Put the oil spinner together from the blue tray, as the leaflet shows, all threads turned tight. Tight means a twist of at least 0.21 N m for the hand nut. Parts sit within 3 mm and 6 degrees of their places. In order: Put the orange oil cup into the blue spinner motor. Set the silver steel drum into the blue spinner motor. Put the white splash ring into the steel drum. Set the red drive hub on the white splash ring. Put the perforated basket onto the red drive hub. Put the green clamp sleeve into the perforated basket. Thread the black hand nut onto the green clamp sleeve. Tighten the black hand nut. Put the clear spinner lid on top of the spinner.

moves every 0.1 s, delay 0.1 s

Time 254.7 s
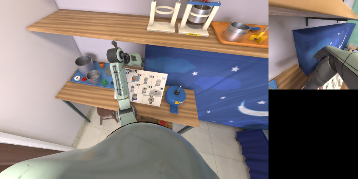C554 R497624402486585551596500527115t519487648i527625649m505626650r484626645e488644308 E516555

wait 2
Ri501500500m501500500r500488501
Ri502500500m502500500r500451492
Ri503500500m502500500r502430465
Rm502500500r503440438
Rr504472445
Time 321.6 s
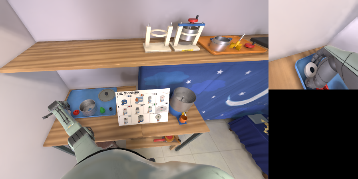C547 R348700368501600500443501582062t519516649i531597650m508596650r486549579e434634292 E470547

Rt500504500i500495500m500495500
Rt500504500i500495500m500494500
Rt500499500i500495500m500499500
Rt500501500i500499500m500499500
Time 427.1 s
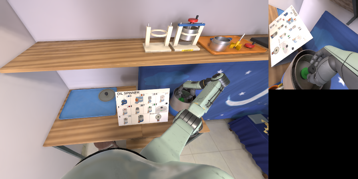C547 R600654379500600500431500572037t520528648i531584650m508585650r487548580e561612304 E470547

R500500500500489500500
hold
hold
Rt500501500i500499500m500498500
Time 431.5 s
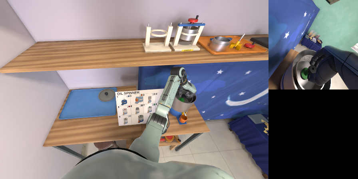C547 R600654380500600500600500494033t519529648i531582650m507582649r486551568e530632311 E470547

R500500500500460500500r501499507
R500501500500461501500r501499506
R500501499500461501500r501499505
R501500499501460501500r500499503
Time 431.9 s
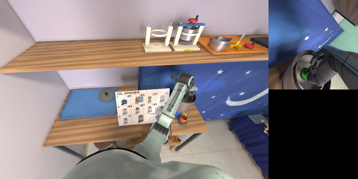C547 R599654380500600499585500552037t519528648i531584650m508584649r487549577e532640301 E470547

R501500500501460501500r500499502
R500500500500460501500
R500500500500460501500
R501500500501460502500
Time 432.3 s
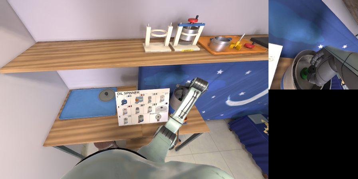C547 R599654380501600499546500589037t519528648i531584650m508584649r487548580e540640296 E470547

R501500499500460502500
R501500499500460501500
R500500500500462501500
R500500500500465501500
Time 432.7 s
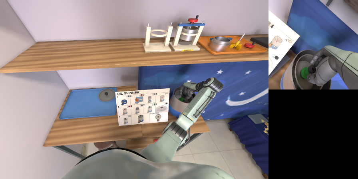C547 R600655379501600500479501598037t519528648i531584650m508584649r487548580e550631297 E470547

R500499500500468501500
R500499500500473501500
R500499500500477501500
R500500499500478500500
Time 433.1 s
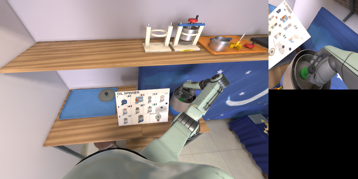C547 R600655379500600500438500578037t519528648i531584650m508584649r487548580e559617302 E470547

R500499500500482500500
R499499500499491500500
hold
R499500500500500500500
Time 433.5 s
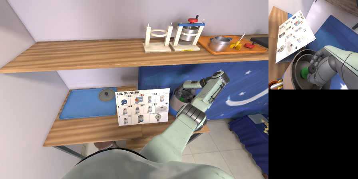C547 R600655379500600499423500564037t519528648i531584650m508584649r487548580e563604307 E470547

R500499500
hold
R500500500t500502500i500497500m500498500
R500500500500501500500t500505500i500495500m500495500
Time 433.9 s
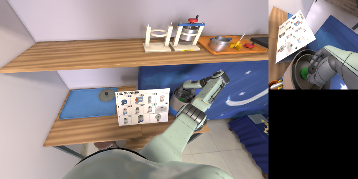C547 R600654379500600500423500564037t519528648i531584650m508584649r487548580e563604307 E470547

Rt500504500i500495500m500492500
R500500500500501500500t500503500i500495500m500496500
R499500500500502500500t500499500i500495500m500496500
R499500500500503500500t500503500i500499500m500499500
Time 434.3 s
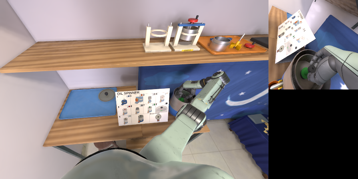C547 R600654380500600500424500565027t519532648i531578650m508578649r487548580e563605307 E470547

R500500499500507500500t501515496i499494498m500494498r500500497
R500500499500514500500t503527491i498489496m499490495r500500496
R500500500500521500500t504528491i498488496m499488495
R499500500500526500500t503519494i499491497m500492497r500500496
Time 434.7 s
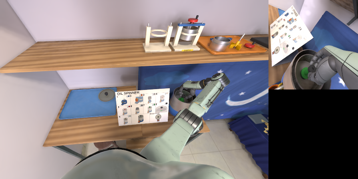C547 R600654379500600499436500576023t519535648i530577650m508577649r487548577e561611304 E470547

R499500500500529500500t503521494i499489497m500491497
R499500500500532500500t504524492i498488496m500490496r500500497
R499500500500536499500t504525492r500501497
R499500500500539499500t504524492i498489496r500501497
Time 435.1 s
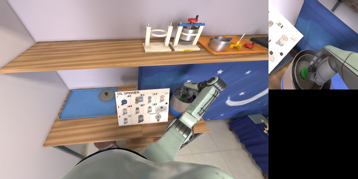C547 R600655379499600499471500596023t519535648i531577650m508576649r487548573e554627298 E470547

R499500500500540499500t503523493r500501497
R499500500500540500500
R499500501500539500500r500501498
R499500501499539499500
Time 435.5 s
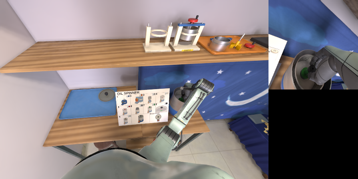C547 R600655379499600500537500593023t519535648i531577649m508576649r487550569e543638295 E470547

R499499501499540499500
R499499501499540499500t504523493i498489497r499502499
R499500501499541499500
R499499501499542499500
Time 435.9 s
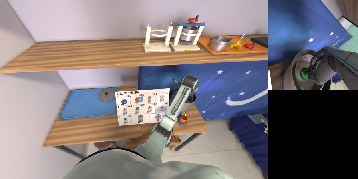C547 R600655379499600500584501554023t519535648i531577649m508576649r486551568e534641298 E470547

R500499501499542499500
R500500502499542499500
R500499502499541500500
R500499501499539500500
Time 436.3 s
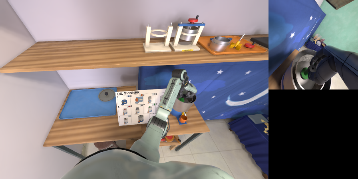C547 R600655379500600501600500501023t519535648i530577649m508576649r486552568e531636308 E470547

R500499501499536500500
R500499501498533500500t504522493m500491496
R500499501498526500500
R500499501499514500500
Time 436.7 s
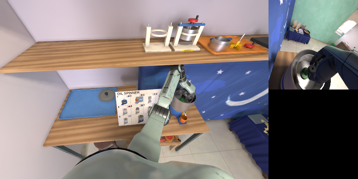C547 R600655379500600500585500448023t519535648i530577649m508576649r486552568e533622319 E470547

hold
hold
Rt503519494i499490497m499492497
R501499501500498500500t501508498i499496499m500496499
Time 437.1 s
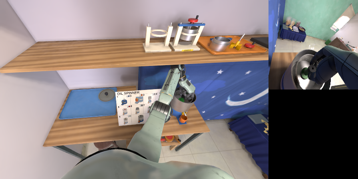C547 R599655380500600500578500437023t519535648i530578650m508577649r486552568e534618321 E470547

R501499500500497500500t500499500i500501500m501500500
R500499500500494500500m501501500
R500500501499484500500i500501500
R500500501499474500500t500500499i500501500m500501500
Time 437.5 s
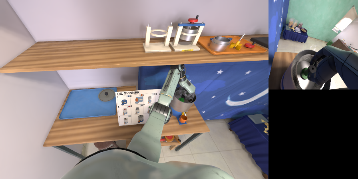C547 R600654380500600500583500444027t519533648i531579650m509578649r486552568e533620320 E470547

R499500499500467500500t500498500i500503500m500502500
R499500499500463500500t500496500i500504500m500504500
R500500499500462500500m499504499
R501501499500461501500r500499501
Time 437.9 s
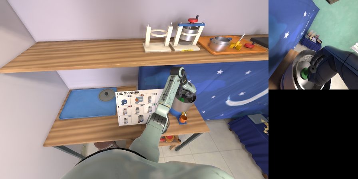C547 R599654380500600499600500493032t519530648i531582650m509581649r486552568e530632311 E470547

R500501500500461501500m500501500r500498505
R500500499501461500500i500501500m500501501r501497508
R500500499501461500500t500499501r501497508
R500500499500461501500r500499506
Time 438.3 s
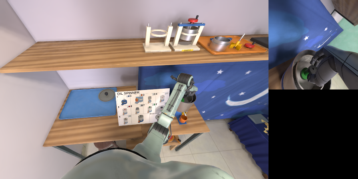C547 R600654379501600499586500551036t519529648i531583650m508584649r486549574e532640301 E470547

R501500500500461501500r500500504
R501501500501461501500
R501501500501460501500
R500500500500460501500r500500501
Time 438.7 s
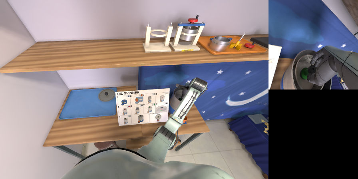C547 R600655379501600500542500591037t519528649i531584650m508584650r487549579e539641295 E470547

R500500499500461502500
R501500500500461502500
R501500500500462501500
R500500499499464501500
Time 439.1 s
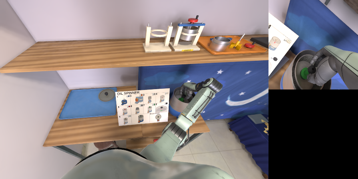C547 R600655380501600500483500599037t519528649i531584650m508584650r487549580e550632296 E470547

R499500499499467501500
R500499500500472501500
R500499500500476501500
R500499499500478500500
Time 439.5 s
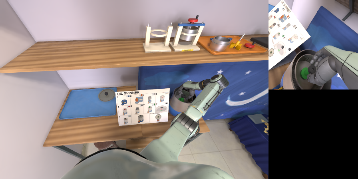C547 R600655379500600500440500580037t519528649i531584650m508584650r487549580e559617302 E470547

R500499500500485500500
R500499500500494500500
hold
hold
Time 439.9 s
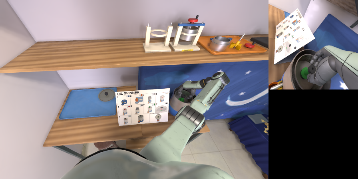C547 R600654379500600500426500567037t519528649i531584650m508584650r487549580e562607306 E470547

R500500500500501500500t500503500i500499500m500498500
Rt500506500i500495500m500496500
R500500500500501500500i500492500m500496500
R499500500500502500500t500505500i500496500m500496500
R499500500500503500500t500500499i500496500m500496500
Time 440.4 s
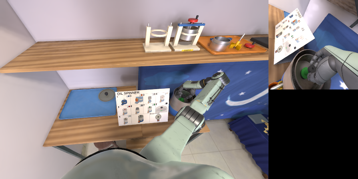C547 R600655379500600500427500568029t519532649i531579650m508581650r487549580e562608305 E470547

R499500500500505500500i500501500m500496500
R500500500500512500500t501507498i500498499m500499499
R500500499500519500500t502519496i499493498m500495498r500500497
R499500499500525500500t503530491i498487496m500490495r500500496
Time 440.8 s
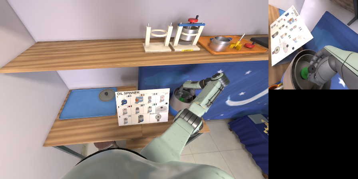C547 R600655380500600500432500573027t519531648i531578650m508577650r487549580e561613304 E470547

R499500500500530500500t504531490i498485496m500488495
R499500501500533500500t505529490r500500497
R499500501500537500500t505527491i498486496r500500497
R499500501500541499500t506525492i498488496m499489496r500500497
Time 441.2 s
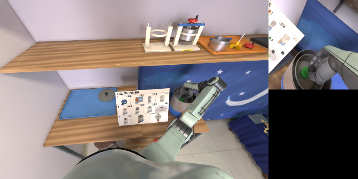C547 R600655379500600499473500596022t517536648i531577650m508577649r487549576e553627298 E470547

R499500501500541499500t506523493i498489497m499490497r500501497
R499500501500541499500t506521494i498490497m499492497r500501497
R499500501500541499500t505520494r500501497
R499500501500541499500t505519495i498491497m500493497r500501497
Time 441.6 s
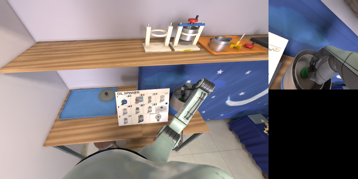C547 R600655379500600500534500594022t518535648i531577650m508576649r487550572e542639295 E470547

R499500501499542499500t504518495r500501497
R499500502499542499500t504517495m500494497r500501498
R500500502499541499500m500494498r500501499
R500500501499541499500
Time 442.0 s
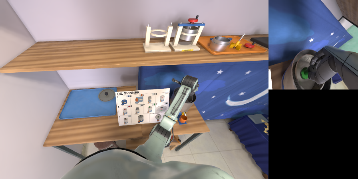C547 R600655379499600500584500555022t518535648i531577650m508576649r486551568e533641299 E470547

R500500501499542499500t505519495m500493498
R500500502499541499500
R500500501499540500500
R500499501499538500500
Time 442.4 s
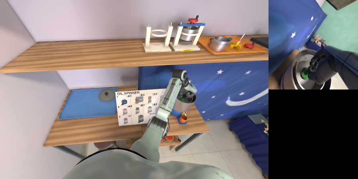C547 R600655379500600500600500495022t518535648i531577650m508576649r486551568e531635309 E470547

R501500501499535499500
R501499501499533499500
R500499501499522500500
R501499500499509500500
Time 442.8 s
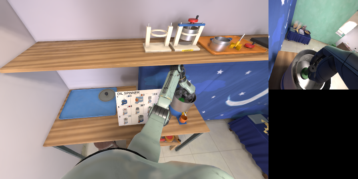C547 R600655379500600500583500444022t519535648i531577650m508576649r486552568e533621320 E470547

R501499500
hold
Rt504516496i499492498m500494498
Rt502507498i499496499m500497499
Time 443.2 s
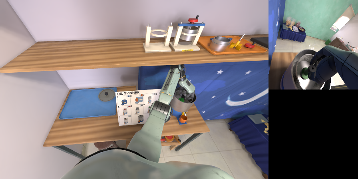C547 R600655379500600500578499438022t519535648i531577650m508576649r486552568e534618321 E470547

R501500500500499500500t500499500i500501500m500501500
R501500500500498500500
R500500501500496500500i500501500m500501500
R500500500500487500500t501500500i500501500m500501500
R500500500500476500500t500499500i500502500m500502500
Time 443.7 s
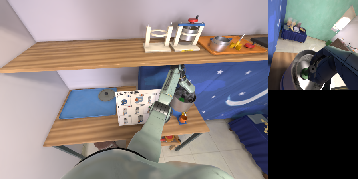C547 R600655380500600500580500440026t518533649i531578650m508578650r486552568e533619321 E470547

R500500500500470500500t500495500i500505500m500506500r500499502
R499500499500465500500t500495500m500507500r500498506
R500500499500462500500m500504500r500499506
R500500499500460500500t501499500r500499507
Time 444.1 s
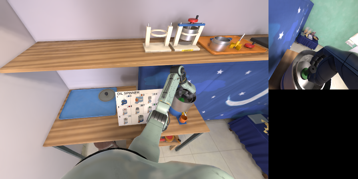C547 R600655380500600500596500473033t519530649i531582650m508582650r487551569e531631312 E470547

R500501499500458501500r500499506
R500501499500458501500r500499505
R500500500501459500500r500499503
R500500500501460501500
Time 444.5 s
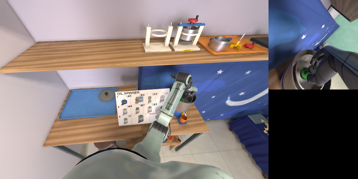C547 R600655379500600499591500542037t519528649i531584650m508585650r487549578e532640301 E470547

R500500500500460501500
R501500500500460501500
R501500500501460501500
R500500500501460502500
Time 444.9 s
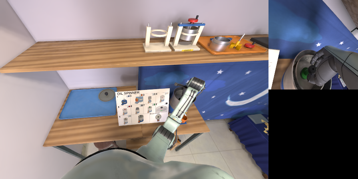C547 R599655379501600499556501583037t519528649i531584650m508585650r487548579e539640296 E470547

R500500500500460502500
R500500500500460501500
R500500500500461501500
R501499499500463501500
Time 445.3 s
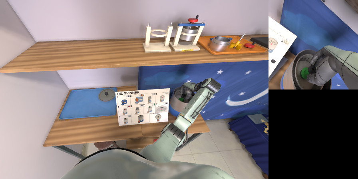C547 R600655380501600499498501600037t519528649i531584650m508585650r487548580e550632297 E470547

R500499499500467501500
R500499500500472501500
R500499500500477501500
R499499499500487501500
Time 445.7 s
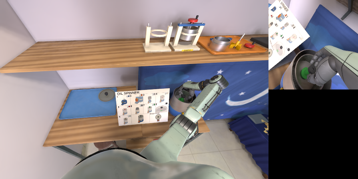C547 R600655380501600500443500582037t519528649i531584650m508585650r487548580e559617302 E470547

hold
hold
R500500500t500501500
R501500500499501500500t500505500i500496500m500496500
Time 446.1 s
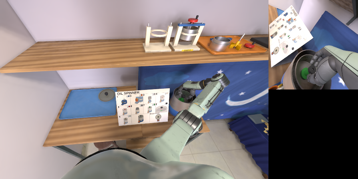C547 R600655379500600500434500575037t519528649i531584650m508585650r487548580e561613304 E470547

Rt500508500i500493500m500493500
R500500500500502499500t500505500i500496500m500490500
Rt500505500i500495500m500495500
R499500500500501500500t500501500i500499500m500501500
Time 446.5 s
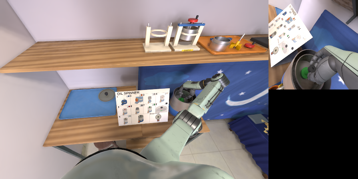C547 R600655379500600499435500576026t519533649i531579650m508578650r487548580e560613304 E470547

R500500500500502500500t501512497i499494499m500496498r500500499
R500500500500505500500t503524493i498490497m500490496r500500496
R499500500500512500500t503526491i498488496m500488495
R499500500500520500500t502519494i499491497m500492497r500500496
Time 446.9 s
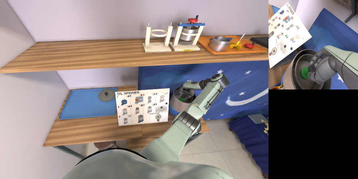C547 R600655379500600499440501580023t519535649i531577650m508577650r487548577e560615303 E470547

R499500500500527500500r500500497
R499500500500533500500t503522493i498490497m499490496r500500497
R499500500500536500500t503525492i498489497m499489496r500501497
R499500501500539499500i498488496m499489495r500501497
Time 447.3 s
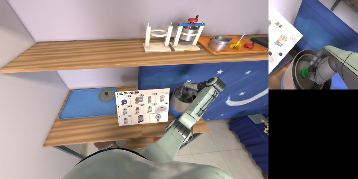C547 R600655379500600499480501598022t519535648i531577650m508577649r487548573e553628298 E470547

R499500501500540499500r500501497
R499500501500540499500r500501497
R499500501500541499500
R499499501500541499500
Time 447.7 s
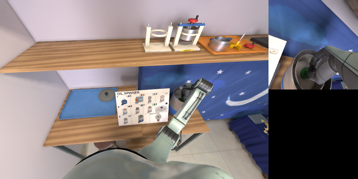C547 R600655379500600500540501592022t519535648i531576649m508576649r487550569e542639295 E470547

R500499501500540499500r500502499
R500499501499540499500m500489496
R500499501499541499500t505526492
R500499501499541499500
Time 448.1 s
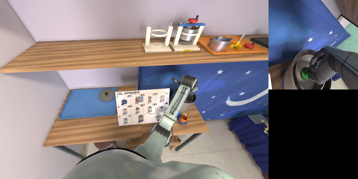C547 R600655379499600500586500551022t518535648i531576649m508577649r487552568e534641299 E470547

R500499501499541499500
R500499501499541500500
R500499500499540500500t507524492i498490497
R500499500499540499500
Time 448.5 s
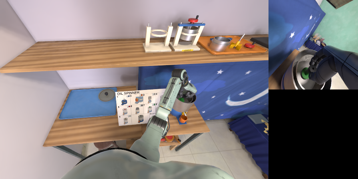C547 R600655380499600500600501499022t516535648i531576649m508578650r487552568e531635308 E470547

R500499500499535499500t510523493m499489496
R501499500499526500500
R500499499499518500500t512522493i497491497
R500499498500513500500
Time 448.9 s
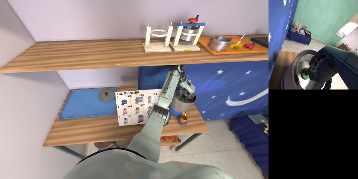C547 R600655380500600500586500448021t514536648i532575649m508578650r487552568e532623318 E470547

R500499498500509500500t513521493i498492497
R500499498500506500500t514521493
R499499499500504501500t514522493
Rt513523493i497492498m500488495
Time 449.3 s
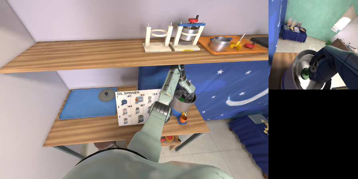C547 R600655380501600500579500439021t516536648i532575649m508578650r487552568e533618321 E470547

R500499499500501500500t512524492i497491497
Ri497490497
Rt512523493i498491497
Rt506511498i499496499m499494498
Rt499500500i500501500m500499500
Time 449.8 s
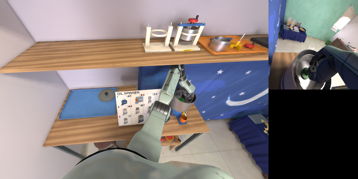C547 R600655380500600500579500438022t517536648i531575649m508578650r487552568e534618321 E470547

Rt500499500m500501500
Ri500501500
Rt501500500i500501500m500501500
R500500500500501500500t501500500i500502500m500502500
Rt502495500i500506500m500505500r500499501
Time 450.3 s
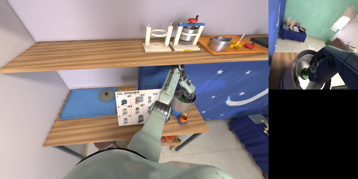C547 R600655380500600500578500438026t516533648i531577649m508579650r487552568e534618321 E470547

Rt503492500i499508500m500507500r500498505
Rt503493500m500505500r500499506
Rt502497500r500499506
Rr500499506
